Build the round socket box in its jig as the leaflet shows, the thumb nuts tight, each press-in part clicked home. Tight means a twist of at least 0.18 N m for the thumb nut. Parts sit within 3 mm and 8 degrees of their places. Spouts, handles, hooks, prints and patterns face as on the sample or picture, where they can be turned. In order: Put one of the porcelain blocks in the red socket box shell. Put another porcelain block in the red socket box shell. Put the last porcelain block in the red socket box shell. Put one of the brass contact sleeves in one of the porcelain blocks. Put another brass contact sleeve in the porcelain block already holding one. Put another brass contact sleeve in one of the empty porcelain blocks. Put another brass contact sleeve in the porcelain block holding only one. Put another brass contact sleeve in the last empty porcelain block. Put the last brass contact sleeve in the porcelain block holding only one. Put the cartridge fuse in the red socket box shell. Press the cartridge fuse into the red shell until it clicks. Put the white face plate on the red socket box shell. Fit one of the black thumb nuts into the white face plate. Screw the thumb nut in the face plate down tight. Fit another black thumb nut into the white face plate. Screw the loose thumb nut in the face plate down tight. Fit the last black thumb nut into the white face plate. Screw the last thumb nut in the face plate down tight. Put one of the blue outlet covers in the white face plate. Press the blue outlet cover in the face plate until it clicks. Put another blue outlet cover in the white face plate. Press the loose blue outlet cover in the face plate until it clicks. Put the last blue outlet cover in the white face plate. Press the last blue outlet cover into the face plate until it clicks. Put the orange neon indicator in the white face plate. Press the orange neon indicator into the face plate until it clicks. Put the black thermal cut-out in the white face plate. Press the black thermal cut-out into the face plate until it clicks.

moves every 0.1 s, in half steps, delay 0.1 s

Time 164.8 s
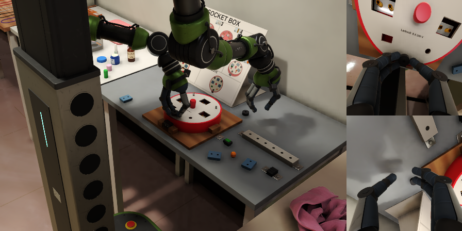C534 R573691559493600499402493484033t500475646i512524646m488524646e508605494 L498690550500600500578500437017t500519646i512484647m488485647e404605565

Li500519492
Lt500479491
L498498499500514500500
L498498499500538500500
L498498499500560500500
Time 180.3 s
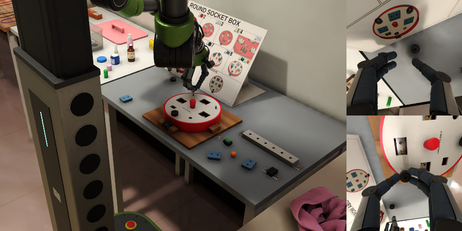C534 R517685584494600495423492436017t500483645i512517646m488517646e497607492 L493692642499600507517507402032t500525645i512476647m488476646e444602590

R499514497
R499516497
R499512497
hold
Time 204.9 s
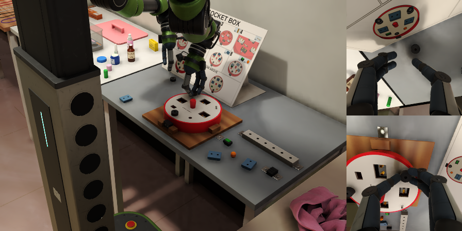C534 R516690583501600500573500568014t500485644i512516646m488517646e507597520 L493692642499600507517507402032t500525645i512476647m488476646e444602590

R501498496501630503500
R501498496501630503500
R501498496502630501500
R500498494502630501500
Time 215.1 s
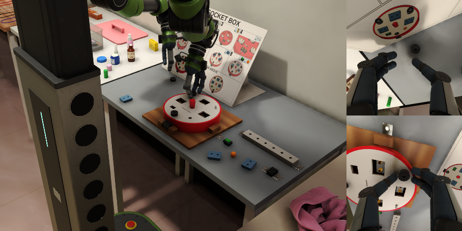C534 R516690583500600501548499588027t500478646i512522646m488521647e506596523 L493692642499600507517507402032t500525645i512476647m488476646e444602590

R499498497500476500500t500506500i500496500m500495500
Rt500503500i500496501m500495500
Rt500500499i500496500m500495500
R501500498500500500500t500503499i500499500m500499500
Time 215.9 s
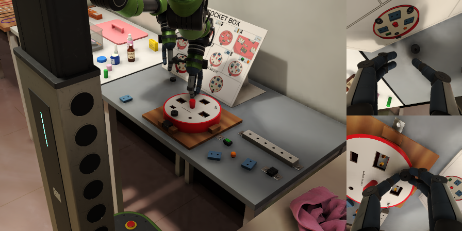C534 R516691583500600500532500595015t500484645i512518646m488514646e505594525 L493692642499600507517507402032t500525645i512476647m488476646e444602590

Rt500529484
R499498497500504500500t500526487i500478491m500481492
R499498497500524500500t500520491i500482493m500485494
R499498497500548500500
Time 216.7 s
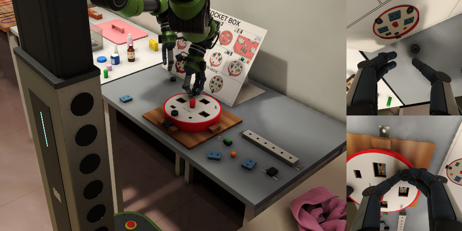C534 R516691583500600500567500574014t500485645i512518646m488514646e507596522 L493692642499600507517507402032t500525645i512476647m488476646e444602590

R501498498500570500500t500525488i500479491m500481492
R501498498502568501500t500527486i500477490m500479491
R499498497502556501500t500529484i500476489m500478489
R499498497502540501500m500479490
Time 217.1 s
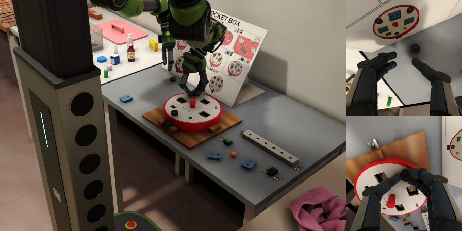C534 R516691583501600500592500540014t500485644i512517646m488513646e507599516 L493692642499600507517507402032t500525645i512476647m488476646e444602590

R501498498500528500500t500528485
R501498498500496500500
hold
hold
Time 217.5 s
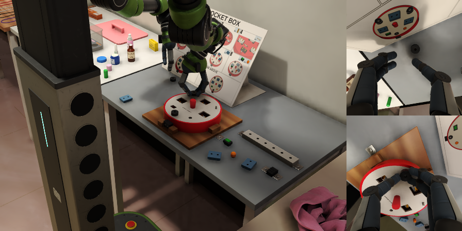C534 R516691583501600500595500530013t500485644i512517646m488513646e507600513 L493692642499600507517507402032t500525645i512476647m488476646e444602590

hold
hold
R499498497500522500500
R498498499500542500500
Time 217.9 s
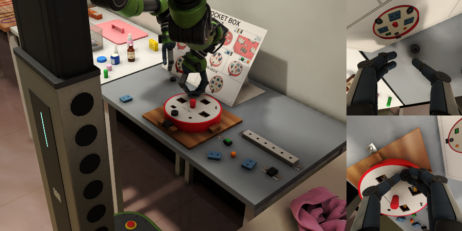C534 R516691583501600500595499532013t500485644i512517646m488513646e507600514 L493692642499600507517507402032t500525645i512476647m488476646e444602590

R499498497500538500500
hold
hold
hold
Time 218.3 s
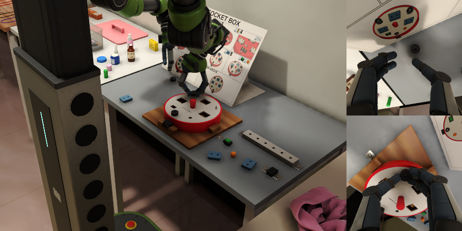C534 R516691583501600500599499514013t500485644i512517646m488513646e506601510 L493692642499600507517507402032t500525645i512476647m488476646e444602590

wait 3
R498498499
hold
hold
Rt500521490i500481492m500484493 L509502486
Rt500507497i500493498m500494498 L519510475
R499494497t500499500i500501500m500501500 L524524466
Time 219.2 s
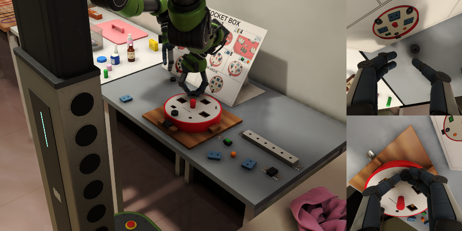C534 R516691583501600500599499514014t500485644i512517646m488513646e506601511 L494692641499600507517507402032t500525645i512476647m488476646e444602589

R499490497t500498500i500502500m500502500 L523536468
R499480497t500497500i500503500m500502500 L516530478
R499470496500500500500t500497500i500504500m500503500 L508518490
R493468483501486496500t500495500i500504500m500507500 L501506496
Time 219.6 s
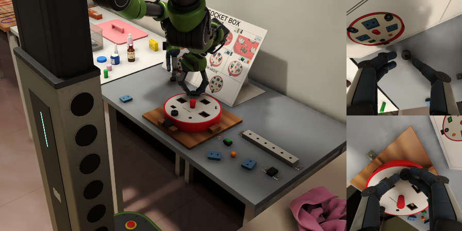C534 R516689583501600500599499514020t500482645i512520646m488517646e506601510 L498697636499600507517507402032t500525645i512476647m488476646e446602589

R488470467503472490500t500495500m500506500
R487476450504460489500t500490501i500507500m500510500
R491482438504456487500 L499498497
R495488431504456489500m500506500
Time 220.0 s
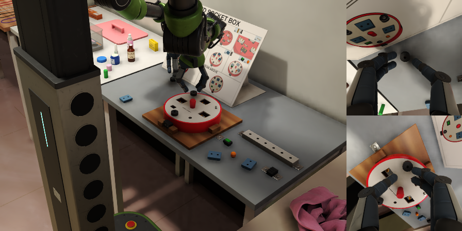C534 R514684579505600502596495527032t500476645i512525647m488523646e503604503 L498698636499600507517507402032t500525645i512476647m488476646e447602589

R500492429504456489500
R504494428504456489500
R506498428506456489500
R508500429505458491500
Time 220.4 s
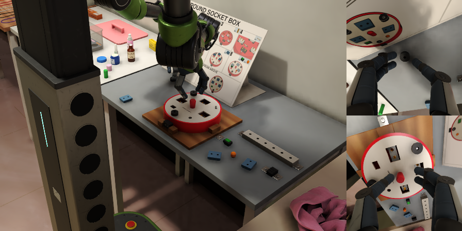C534 R514682567511599507584487553042t500470646i512529647m488529647e499607491 L498698636499600507517507402032t500525645i512476647m488476646e447602590

R509500427504458493500
R513500428506456494500
R515500429506456494500
R516502430506456494500
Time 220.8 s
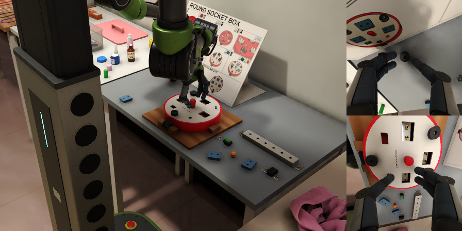C534 R516682554513598514566481573042t500470646i512529647m488529647e495608478 L498698636499600507517507402032t500525645i512476647m488476646e447602590

R518504432504456495500
R520504431503456497500
R522504433503458497500
R523504434503458499500
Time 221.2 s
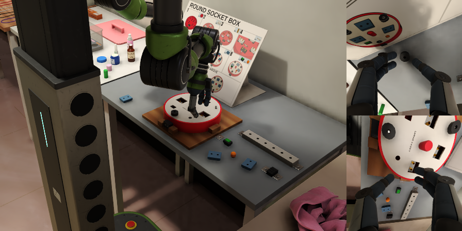C534 R519683542510597521543477587042t500470646i512529647m488529647e491607466 L498698636499600507517507402032t500525645i512476647m488476646e447602590

R525504435501456498500
R529506436501456498500
R531506436498456499500
R531506436498456499500
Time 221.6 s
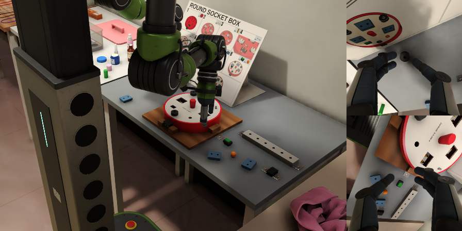C534 R524684530505597524517475595042t500470646i512529647m488529647e485605459 L498698636499600507517507402032t500525645i512476647m488476646e447602590

R532506439496456499500
R532506439496456499500
R534508442494456498500
R536508442494456498500
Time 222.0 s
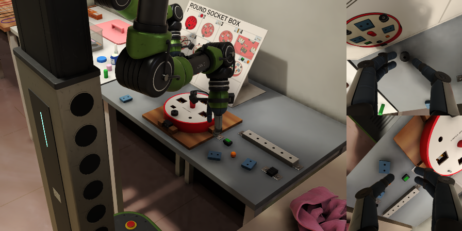C534 R530685519498597523490477597042t500470646i512529647m488529647e479604456 L498698636499600507517507402032t500525645i512476647m488476646e447602590

R537508443494456498500
R539508443493456496500
R539510445491456495500
R541512446491456495500
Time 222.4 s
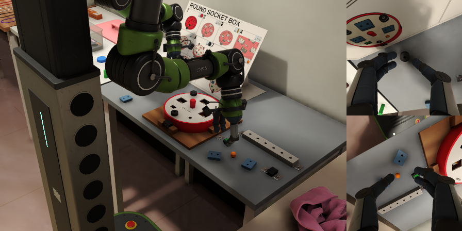C534 R537687509493598519464480591042t500470646i512529647m488529647e474603458 L498698636499600507517507402032t500525645i512476647m488476646e447602590

R540512448492458493500
R538512454492458493500
R532512460492456491500
R527514469492456491500
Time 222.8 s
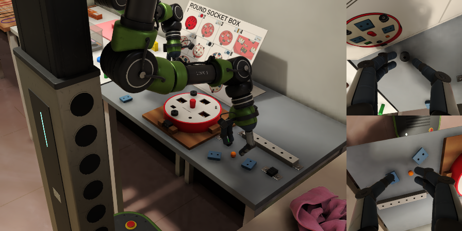C534 R544689499491599511440486579042t500470646i512529647m488529647e470603461 L498698636499600507517507402032t500525645i512476647m488476646e447602590

R521514475492458491500
R511510485494472494500
hold
hold
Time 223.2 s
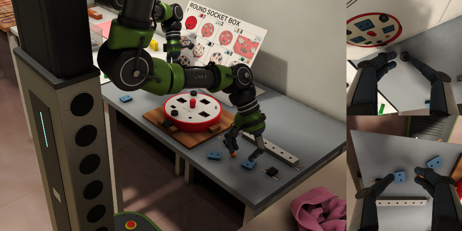C534 R548691494493600505422492562042t500470646i512529647m488529647e468603462 L498698636499600507517507402032t500525645i512476647m488476646e447602590

hold
hold
hold
L498508499
L499518497
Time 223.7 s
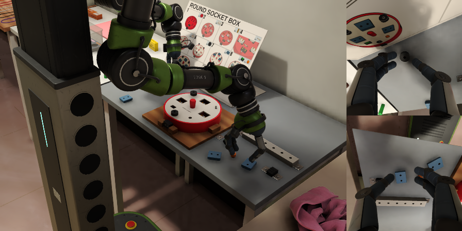C534 R548691494494600504421493561042t500470646i512529647m488529647e468603462 L498698636499600507517507402032t500525645i512476647m488476646e447602590

L499524497
L499524497t500496500i500505499m500504500
L498518499t500495500i500506499
L498512499i500506500m500504500
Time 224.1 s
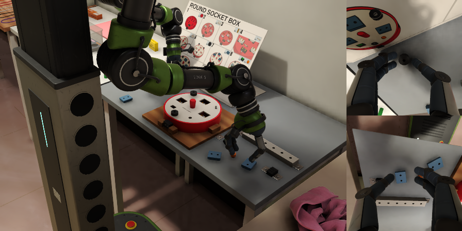C534 R548691494494600504421493561042t500470646i512529647m488529647e468603462 L498703636499600507517507402028t500523645i512478647m488478646e449601592

Lt500495500i500505500m500504500
Lt500495500i500504500m500504500
Li500505500m500504500
Lt500501500i500501500m500504500
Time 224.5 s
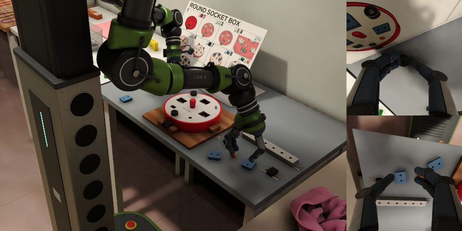C534 R548691494494600504421493561042t500470646i512529647m488529647e468603462 L498704636499600507517507402019t500519646i512483647m488482646e450600593

Lt500497499i500502499m500501499
Lt500494498i500504498m500503499
Lt500490496i500507497m500505498
R500498500
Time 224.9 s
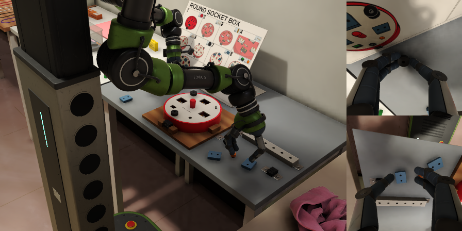C534 R548691494494600504421493561042t500470646i512529647m488529647e468603462 L498704636499600507517507402018t500518645i512484647m488483646e450600593

R502496501501498498500 L499492497t500492497m500506498
R504494501 L502484494500498500500
L513472473500490500500
R501502498 L526460445500480500500
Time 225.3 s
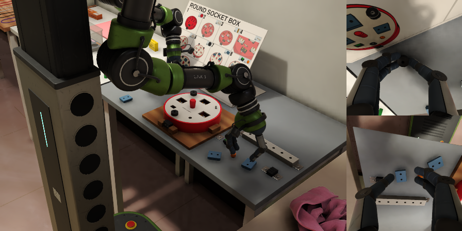C534 R549691494495600504420493560042t500470646i512529647m488529647e468603462 L498702635499600507518507402016t500517645i512484646m488483646e449601592

L538456416500472500500
L547454400500470500500
L552458391500468500500
L555460388500468500500
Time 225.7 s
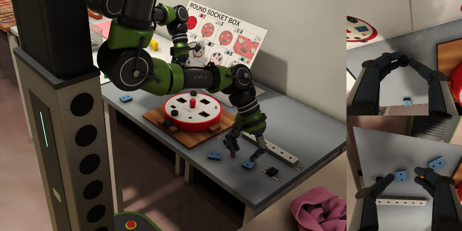C534 R549691494495600504420493560042t500470646i512529647m488529647e468603462 L505694620498600507534507406016t500517645i512484646m488483646e443605580

L555464388500468500500
L555464388498470499500
L553466387499470497500
L553466387499470497500
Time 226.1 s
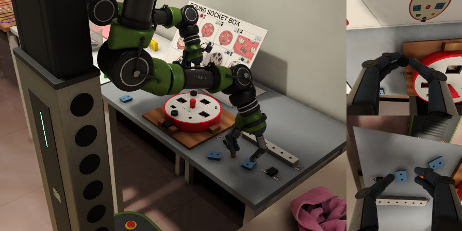C534 R549691494495600504420493560042t500470646i512529647m488529647e468603462 L516688600496600507551508415016t500517645i512484646m488483646e438607571

L553470387499468497500
L555470388500468500500
L553474387500468500500
L555476388498470499500
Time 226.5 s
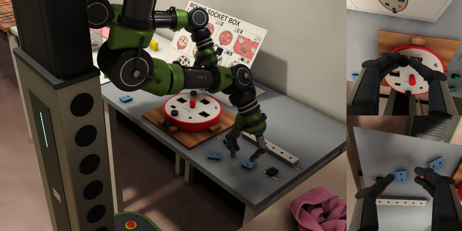C534 R549691494495600504420493560042t500470646i512529647m488529647e468603462 L526682579494600506567508426016t500517645i512484646m488483646e435607567

L550486398499470497500
L540496416499470497500
L524504447
L508506475498490499500
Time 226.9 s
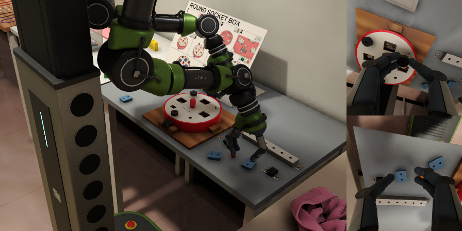C534 R549691494495600504420493560042t500470646i512529647m488529647e468603462 L535681561494600505580508441016t500517645i512484646m488483646e439607564

hold
hold
hold
hold
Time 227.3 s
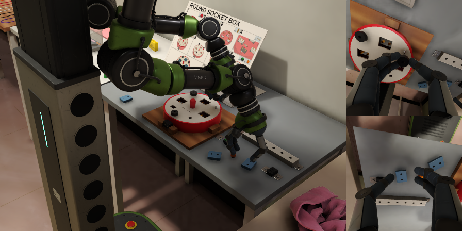C534 R549691494495600504420493560042t500470646i512529647m488529647e468603462 L535681560494600504581507442016t500517645i512484646m488483646e440607564

Lt500493498m500507497
hold
hold
hold
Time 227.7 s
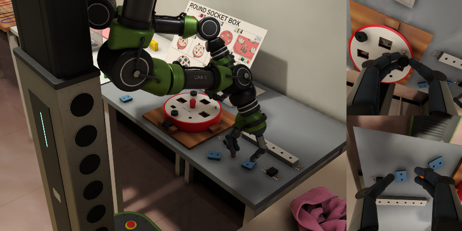C534 R549691494495600504420493560042t500470646i512529647m488529647e468603462 L535681560494600504581507442016t500517645i512484646m488483646e440607564

hold
hold
hold
R497500501 L497500501
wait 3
L499508502501500498500
L499518504
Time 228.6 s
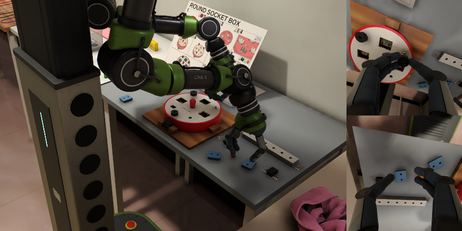C534 R549692494495600504420493560042t500470646i512529647m488529647e469603462 L535681561494600504581507442016t500517645i512484646m488483646e440607564

L499526504503500499500
L499528504
L499522502
L498516499
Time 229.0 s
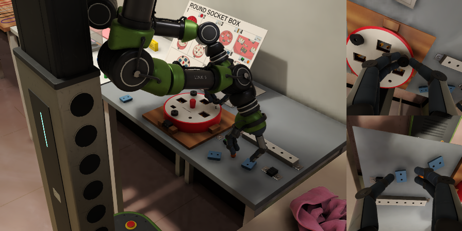C534 R549692494495600504420493560042t500470646i512529647m488529647e469603462 L535686561494600505581508442016t500517645i512484646m488483646e440607564

L498514499
L496518499
hold
hold
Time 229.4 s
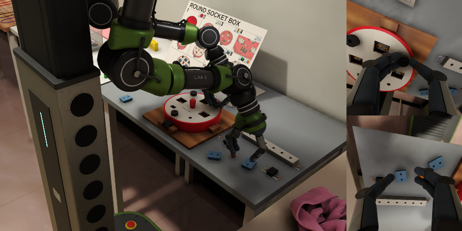C534 R549692494495600504420493560042t500470646i512529647m488529647e469603462 L535689561495600505581508442016t500517645i512484646m488483646e441607564

hold
hold
L496500501494508494500t500488496i500509497m500509497
L494500500489520490500t500486495i500511497m500511497
L493500502490554491500
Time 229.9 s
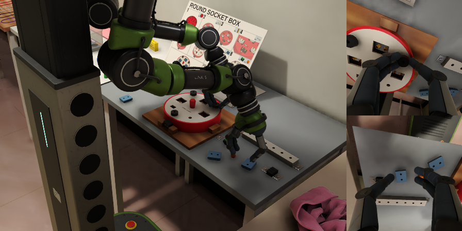C534 R549692494495600504420493560042t500470646i512529647m488529647e469603462 L535690561496600504580506441016t500517645i512485646m488483646e441607565

L494500500495588496500
L496500499498612499500i500509497
L496500499497620501500
L496500499497622501500
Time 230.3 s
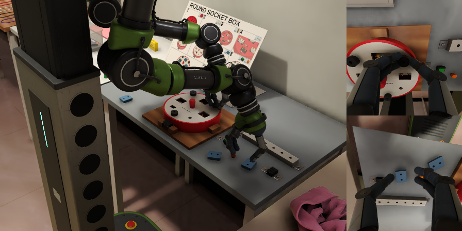C534 R549692494495600504420493560042t500470646i512529647m488529647e469603462 L535690561500600501546501411015t500518645i512486646m488484646e446606566

L496500501497622501500
L496500501500622500500
L496500501500622500500
R497498501 L496500501499622502500
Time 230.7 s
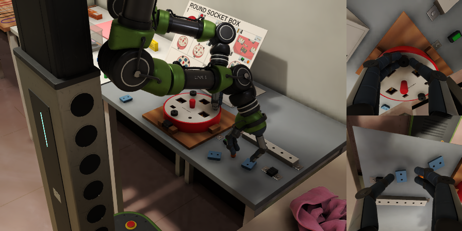C534 R549692494495600504420493560042t500470646i512529647m488529647e469603462 L535690561501600500471501404015t500518645i512486646m488484646e460602568

L495500503501620503500
L497500503501620503500
L497500501502620501500
L497500501500622500500
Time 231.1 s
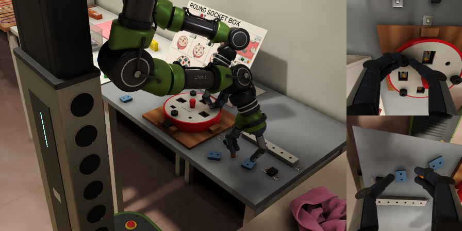C534 R549692494495600504420493560042t500470646i512529647m488529647e469603462 L534690561501600500413501450015t500517645i512486646m488484646e471596566

L497500501500622500500
L497500501502622501500
L497500501502620501500
L499500502502620501500
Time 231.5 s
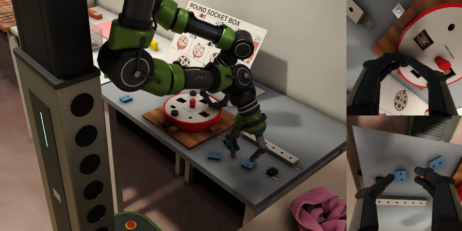C534 R549692494495600504420493560042t500470646i512529647m488529647e469603462 L534690562501600499403501524015t500517645i512486646m488484646e474595561

L499500502500622500500
L500500500501622498500
L500500500501622498500
L500500500501622498500
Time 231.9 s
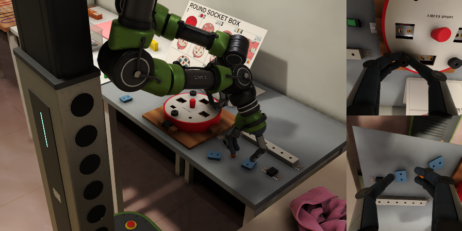C534 R549692494495600505420493560042t500470646i512529647m488529647e469603462 L534690562499600499446501584015t500517645i512486646m488484646e466599558

L500500500501622498500
L501500498501622496500
L501500498501622496500
L499500497499622496500
